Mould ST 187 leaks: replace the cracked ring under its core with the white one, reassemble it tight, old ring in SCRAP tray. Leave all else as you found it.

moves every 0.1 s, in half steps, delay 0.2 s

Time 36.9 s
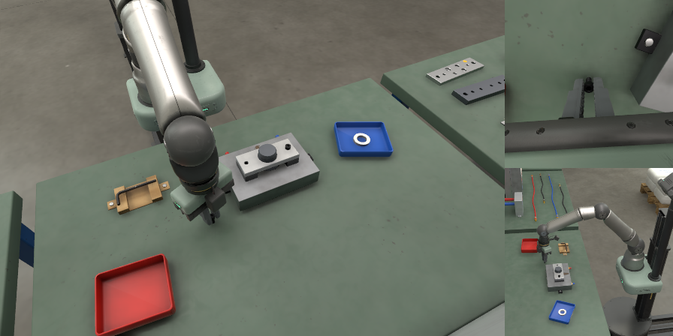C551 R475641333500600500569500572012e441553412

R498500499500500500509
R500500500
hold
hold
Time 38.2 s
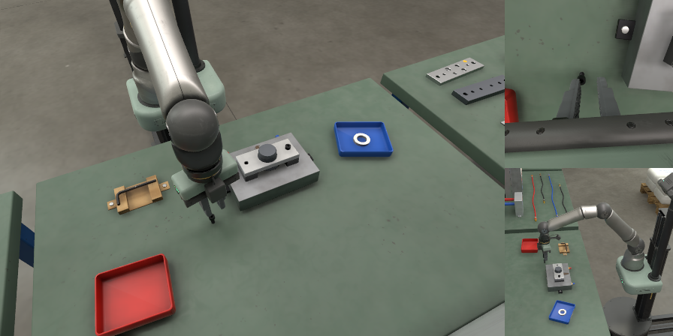C551 R480632337501600500590500543021e445549418

R580452574500586500500
R580462574500588500500
R580476574500588500500
R579490571500588500500e542498547
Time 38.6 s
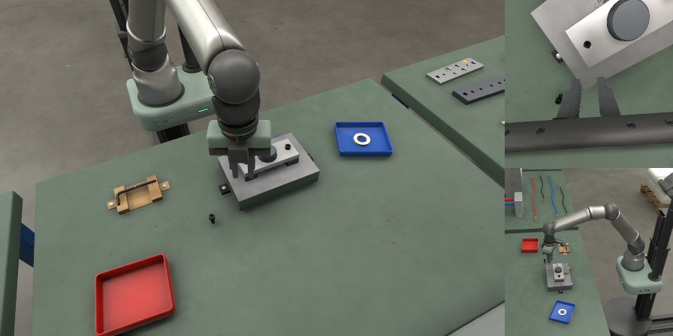C551 R497621353500600500598500480021e453545430

R571504565500588500500
R560518553500586500500
R538522536501580498500
R519522517501570498500
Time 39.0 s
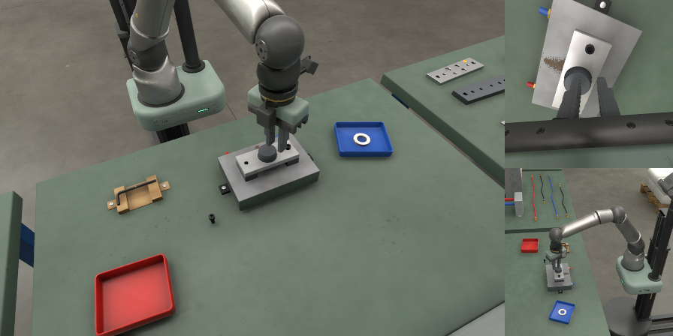C551 R514620367500600500564500423021e461545439

R506524505500552500500
R502524501500530500500
R500516500500512500500
R500510500500504500500
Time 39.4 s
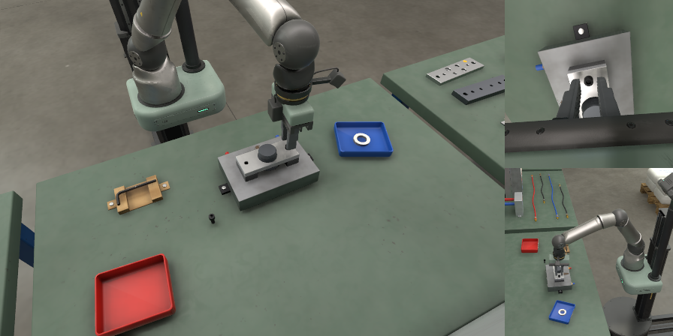C551 R518626371500600500523500403021e465546441

hold
hold
hold
R500500500500500500479
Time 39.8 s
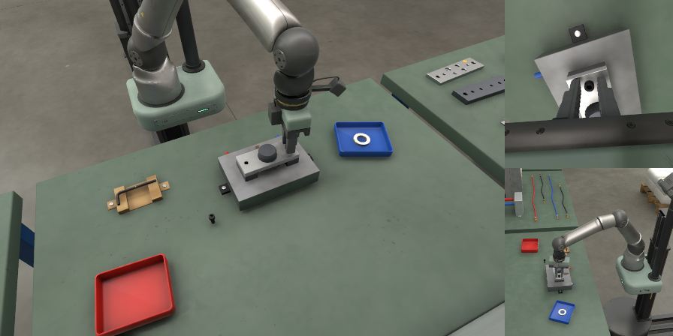C551 R518627371500600500520500402021e465547441

hold
hold
hold
R500500500500478500500
R500500500500438500500
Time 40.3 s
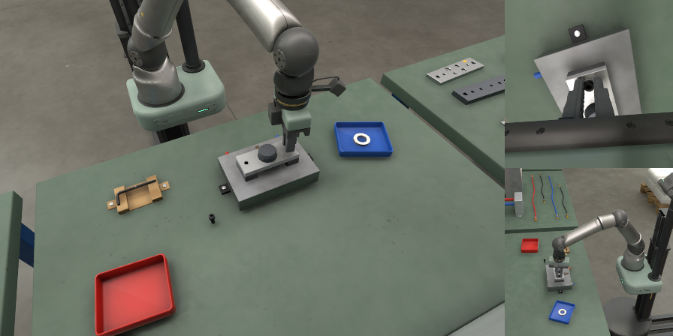C551 R518627371500600500520500402012e465547441

R500500500500406500500
R500500500500390500500
R500500500500386500500
R500500500500384500500
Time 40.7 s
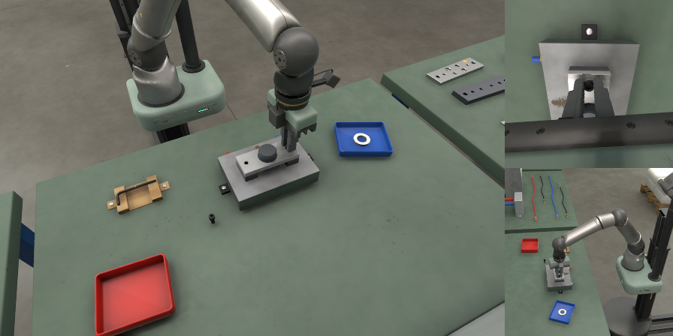C551 R518627371500600500566500425012e462546438

R501500498500382500500
R501500498500382500500
R501500498500382500500
R501500498500382500500
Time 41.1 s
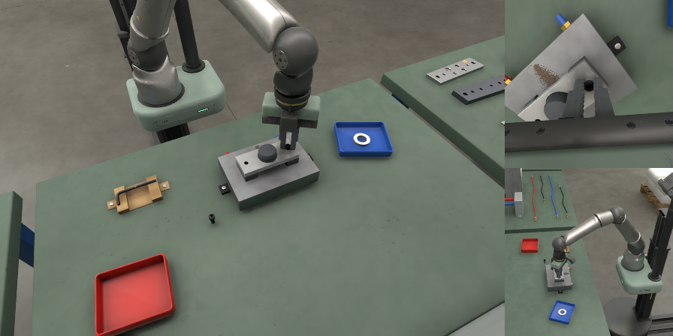C551 R518627371500600500600500504012e458545434

R501500498500384500500
R503500500500384500500
R503500500501382498500
R503500500501382498500
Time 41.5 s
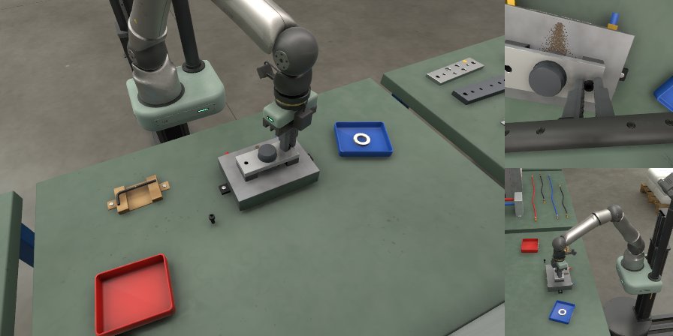C551 R517627371499600500560500580012e454545431

R503502500500382500500
R503502500500382500500
R504502501501382498500
R503502502501384498500
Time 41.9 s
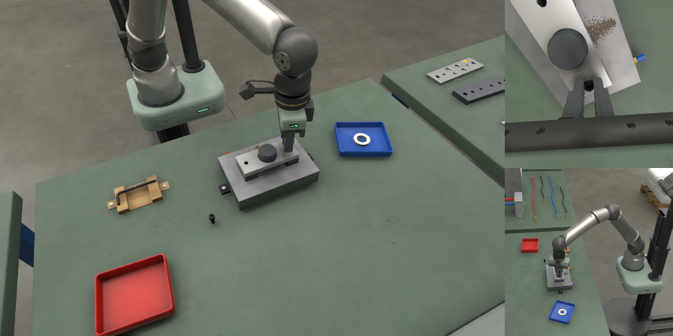C551 R517627371499600500474500597012e450546427

R503502502501388498500
R503502502500394500500
R502502504500422500510
R502502504501464498509
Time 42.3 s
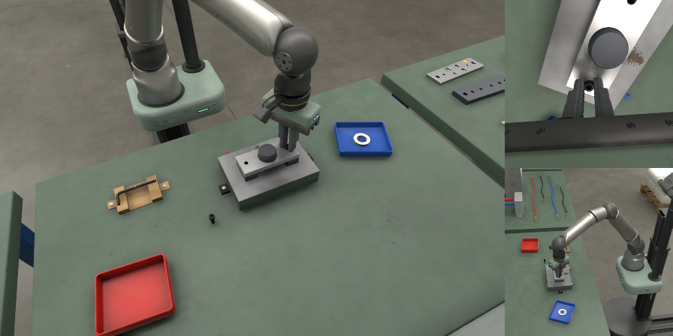C551 R517627370500600500410500543012e447547423

hold
hold
R500500500500522500500
R498500499500562500500
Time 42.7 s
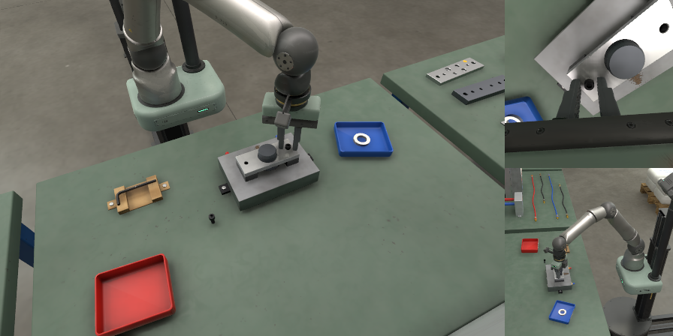C551 R518627371500600500402500519021e446547422

R500500500500594500500
R502500501500610500500
R500500500500616500500
R498498499500616500500
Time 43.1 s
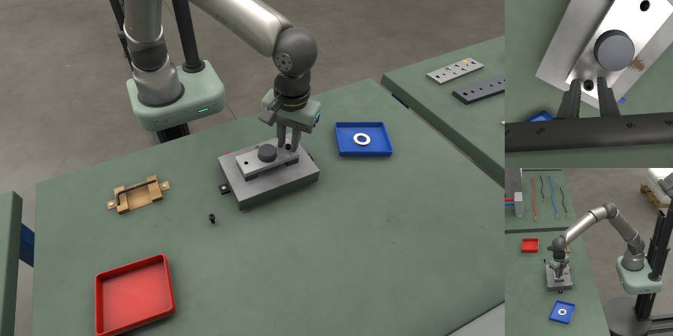C551 R518628371500600500424500565021e449546425

R500500500500616500500
R500500500500618500500
R500500500500618500500
R500500500500618500500
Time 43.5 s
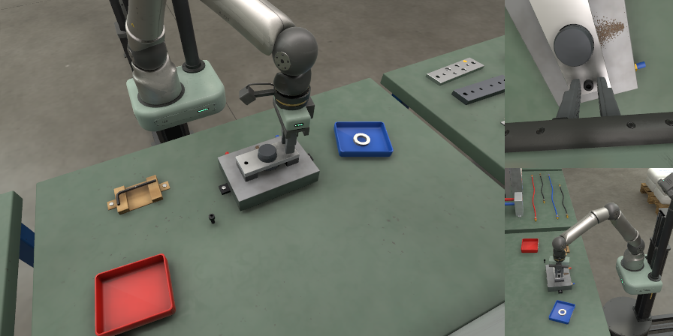C551 R518627371500600500503500600021e452545429

R500500500500616500500
R500500500501616498500
R500500500501618498500
R500500500500618500500
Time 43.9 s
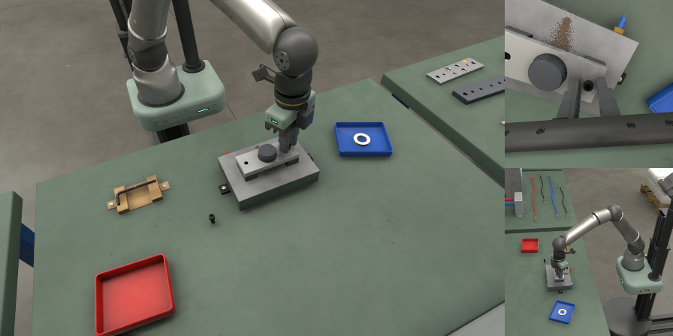C551 R518627371500600500580500560021e456545433

R500500500500616500500
R500500500500616500500e524504521
R500500500500618500500
R502500501500618500500
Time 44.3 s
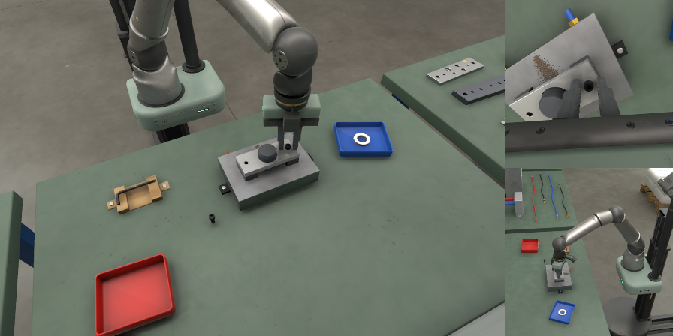C551 R518627371500600500597500476021e460545437

R498500499500612500500
R500500500500604500500
R500500500500578500500
R500500500500536500500
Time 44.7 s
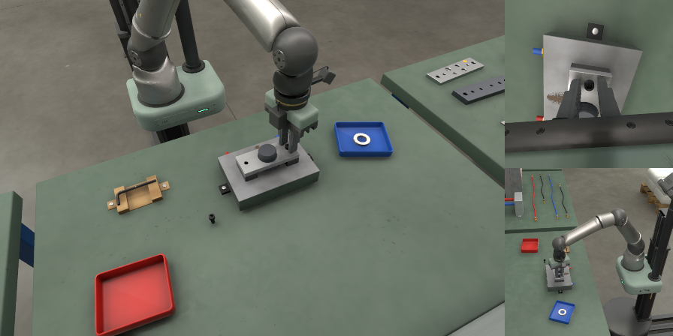C551 R518627371500600500544500410021e464546440

hold
hold
R500500500500500500479
hold
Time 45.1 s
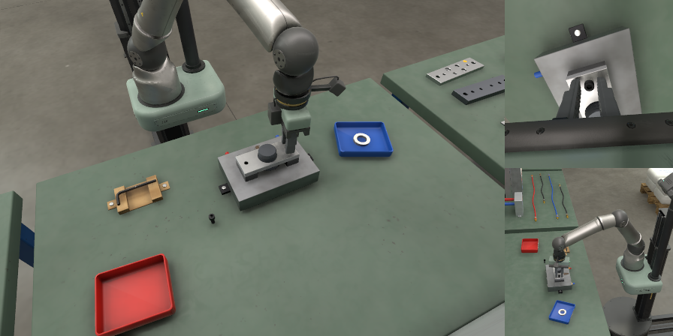C551 R518627371500600500520500402021e465546441

hold
hold
R500500500500492500500
R500500500500458500500
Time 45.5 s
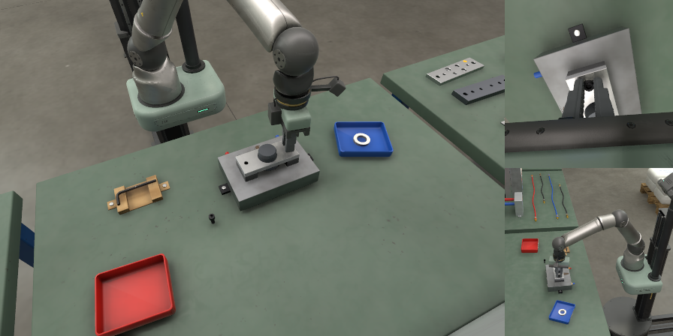C551 R518627371500600500520500402012e465546441

R500500500500420500500
R500500500500398500500
R500500500500388500500
R500500500500384500500
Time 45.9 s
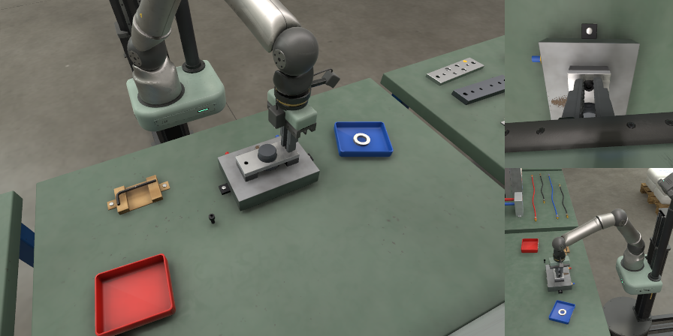C551 R518627371500600500566500425012e462546439

R500500500500382500500
R500500500500382500500
R500500500500382500500
R500502500500384500500
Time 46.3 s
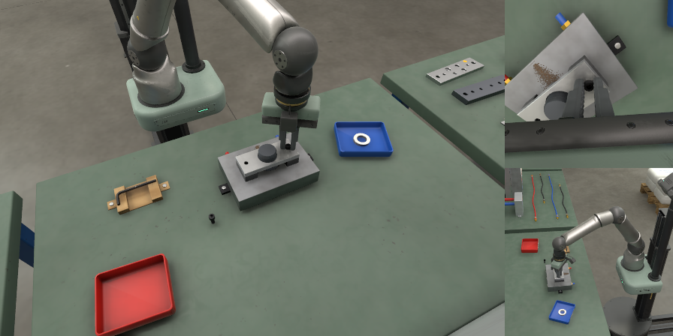C551 R518627371500600500600500504012e458545435

R500502500500384500500
R500502500500382500500
R500502500500382500500
R502502501500384500500
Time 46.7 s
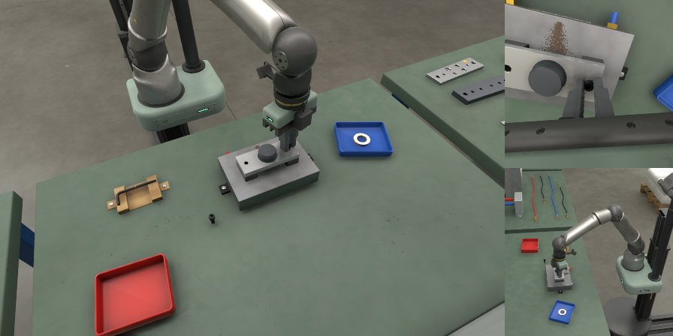C551 R517627371500600500559500581012e454545431

R502502501500384500500
R502502501500382500500
R502502501500382500500
R502502501500382500500
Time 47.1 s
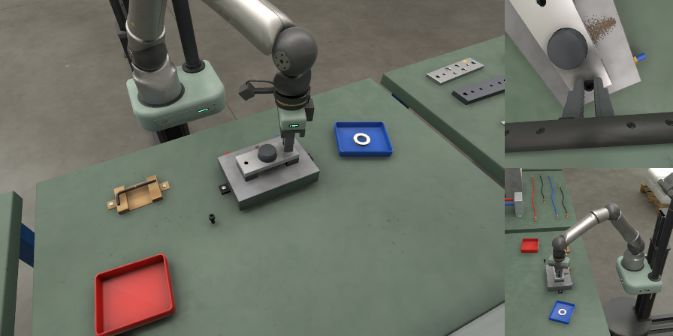C551 R517627371500600500474500597012e450545427

R502502501500384500500
R502502501500392500500
R502502501500406500510
R502502501500442500509
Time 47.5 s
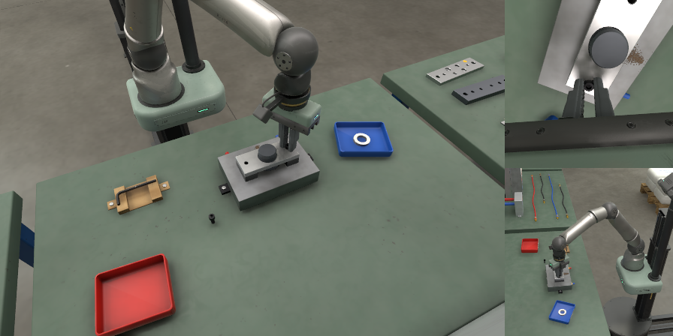C551 R517627371500600500410500543012e447547423

hold
hold
R500500500500508500500
R500500500500542500500
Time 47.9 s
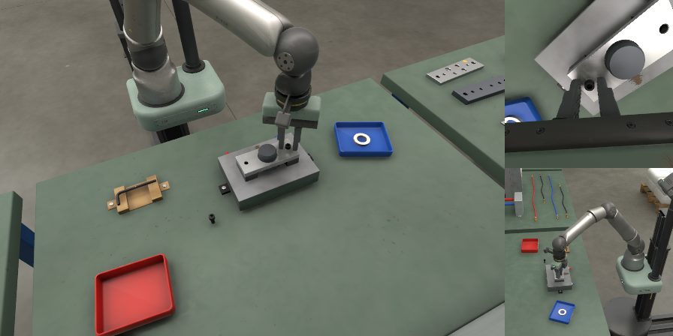C551 R518627371500600500402500519021e446547422

R500500500501578498500
R500500500500602500500
R500500500500614500500
R502500501500616500500
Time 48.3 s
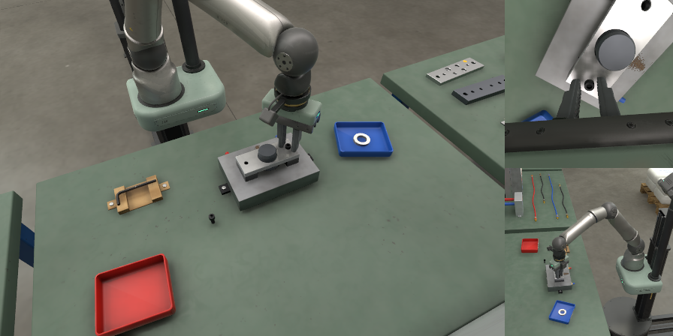C551 R518628371500600500424500565021e448546424

R498500499500618500500
R500500500500618500500
R500500500500618500500
R500500500500616500500
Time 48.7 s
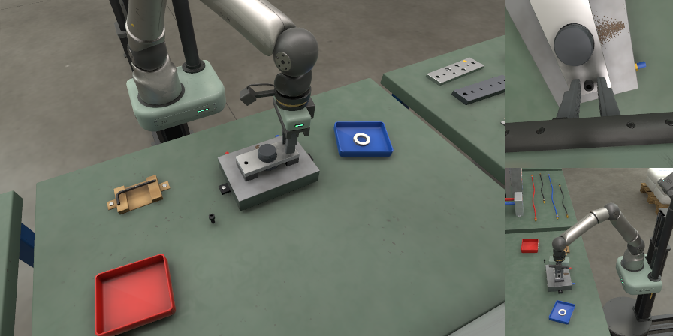C551 R518627371500600500503500600021e452545428

R500500500500616500500
R500500500500618500500
R500500500500618500500
R500500500500618500500
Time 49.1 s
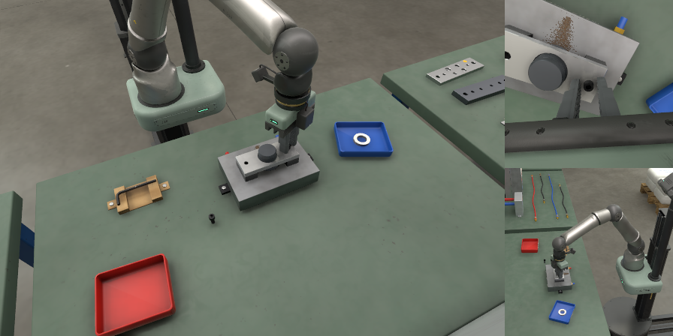C551 R518627371500600500580500560021e455545432

R500500500500618500500
R500500500500616500500
R500500500500616500500e521502521
R500500500500618500500
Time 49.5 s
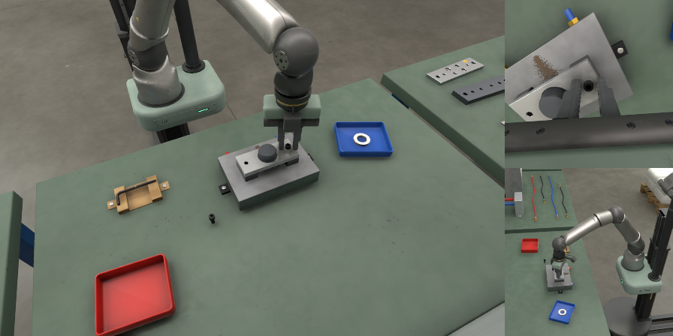C551 R518627371500600500597500476021e459545436

R500500500500616500500
R500500500500610500500
R500500500498594499500
R500500500498556499500
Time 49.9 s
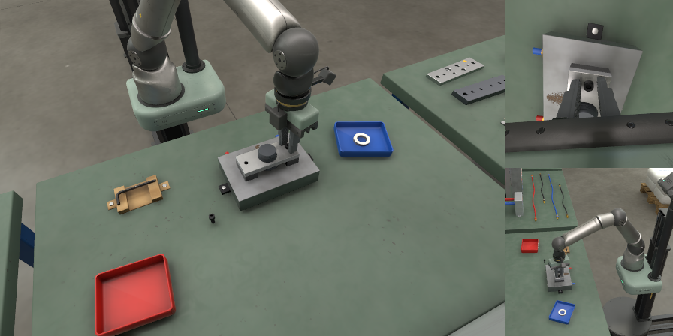C551 R518627371500600500544500410021e464546440

R500500500500520500500
R500500500
hold
R500500500500498500479
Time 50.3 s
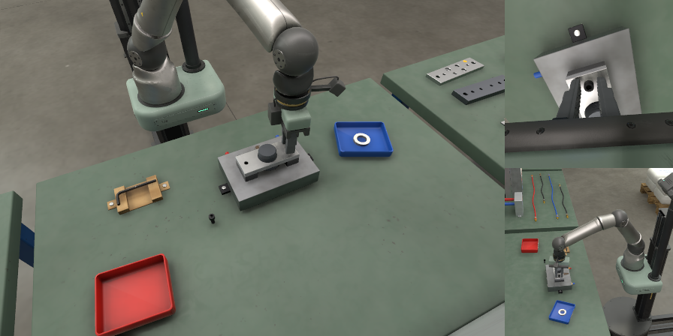C551 R518627371500600500520500402021e465546441

R500500500
R500500500500500500500
hold
R500500500500494500500
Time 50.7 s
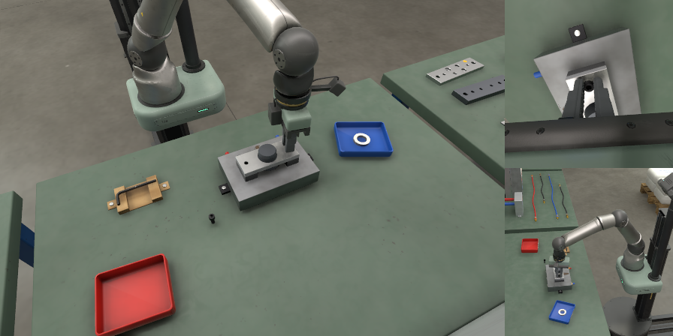C551 R518627371500600500520500402012e465546441

R500500500500458500500
R500500500500420500500
R500500500500398500500
R500500500500388500500
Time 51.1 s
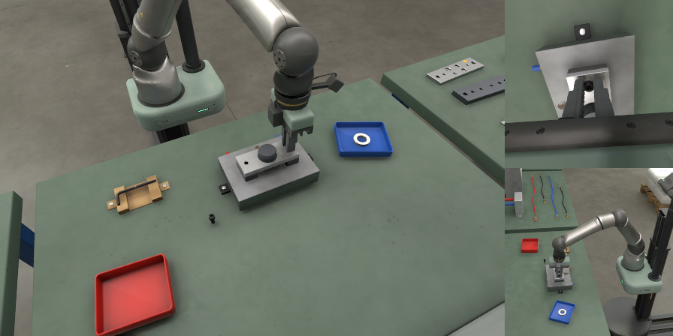C551 R518627371500600500549500413012e463546439

R500500500500384500500
R500500500500382500500
R500500500500382500500
R500500500500382500500
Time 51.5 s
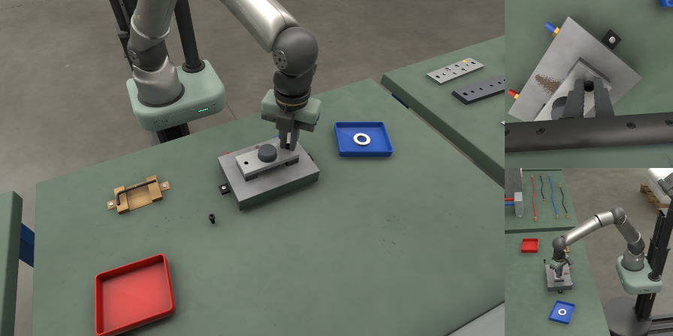C551 R518627371500600500598500482012e459545436

R501500498500384500500
R501502498500384500500
R501502498500382500500
R503502500500382500500
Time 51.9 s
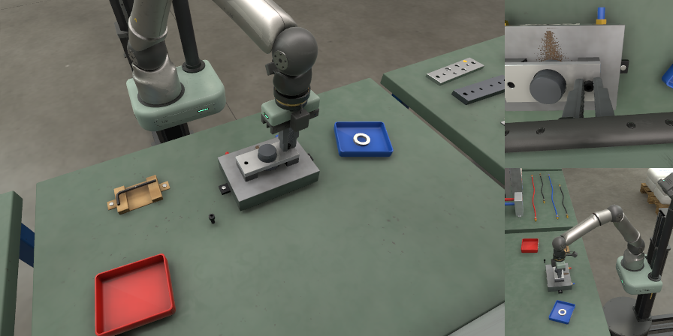C551 R517627371500600500576500565012e455545432

R503502500500382500500
R503502500500382500500
R503502500500384500500
R502502501500384500500
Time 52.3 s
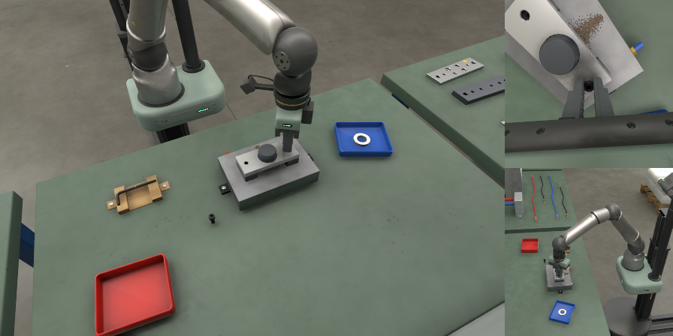C551 R517627371500600500496500600012e451545428

R502502501500382500500
R502502501500384500500
R502502501501392498500
R502502501501404498510
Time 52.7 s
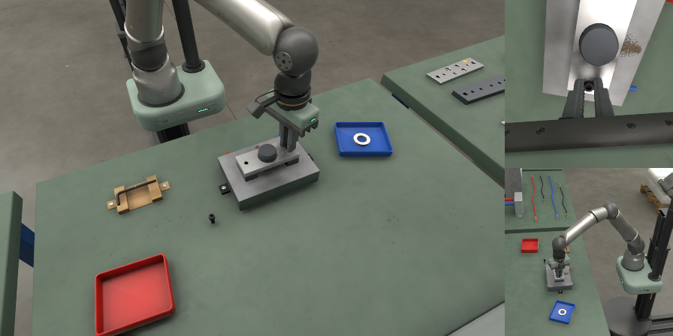C551 R517627371500600499420500560012e448546424

R502502501500442500500
hold
hold
R500500500500508500500
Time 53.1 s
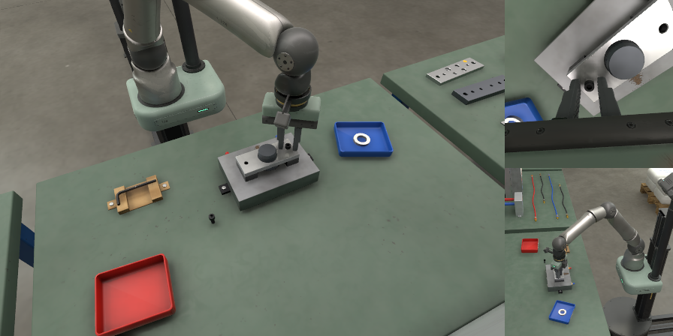C551 R518627371500600500402500519022e446547422

R500500500500542500500
R500500500501580498500
R500500500500602500500
R500500500500612500500
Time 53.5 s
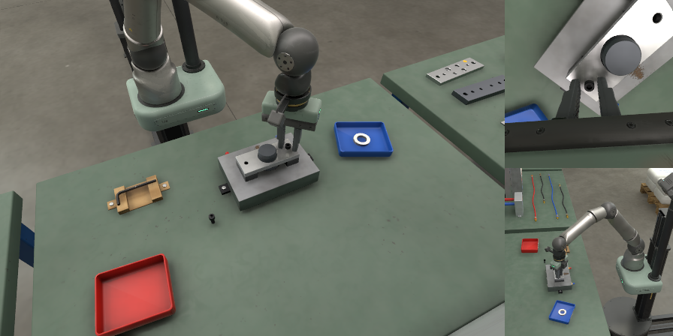C551 R518627371500600500413500548022e447546423

R502500501500616500500
R500500500500618500500
R500500500500618500500
R500500500500616500500
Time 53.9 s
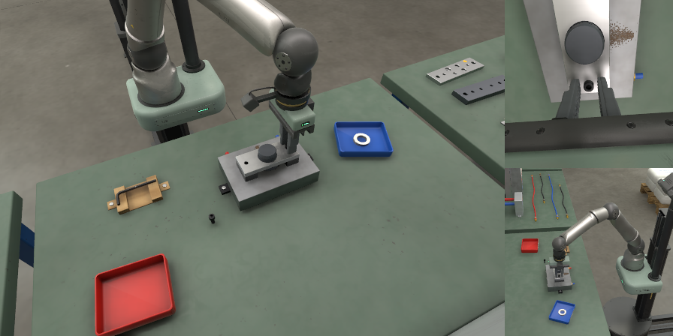C551 R518628371500600500481500598022e451545427

R500500500500616500500
R500500500500618500500
R500500500500618500500
R500500500500618500500e521500521
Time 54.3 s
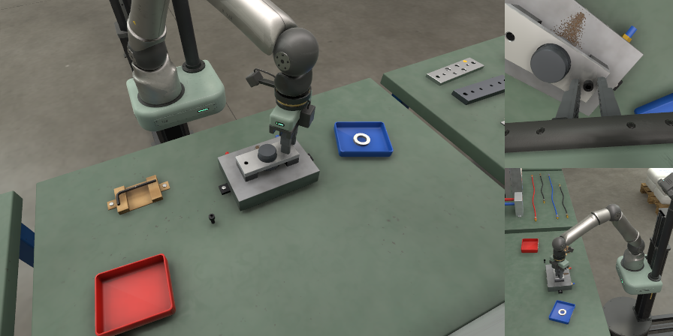C551 R518628371500600500565500576022e454545431

R500500500500616500500
R500500500500616500500
R498500499500618500500
R500500500500618500500
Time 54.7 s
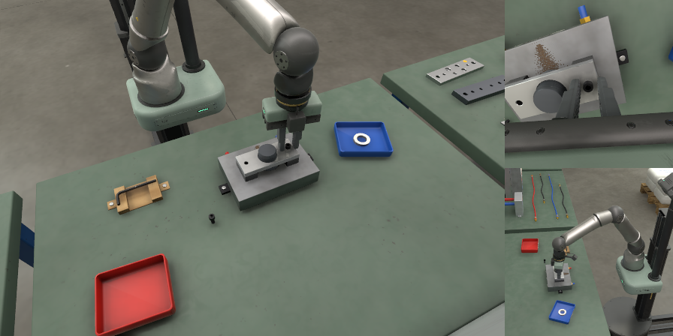C551 R518627371500600500600500498022e459545435

R500500500500616500500
R500500500500616500500
R500500500500608500500
R500500500500594500500
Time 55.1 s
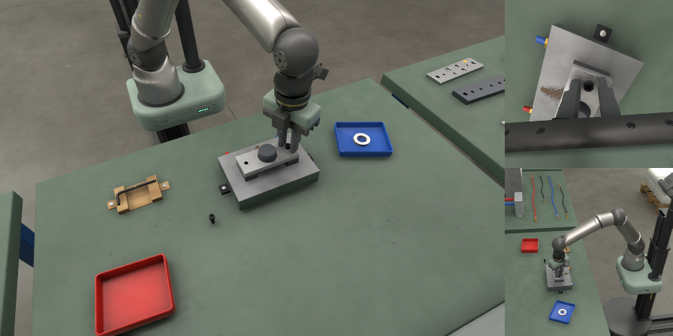C551 R518627371500600500561500421022e463546439

R500500500498556499500
R499500502498520499500
hold
hold
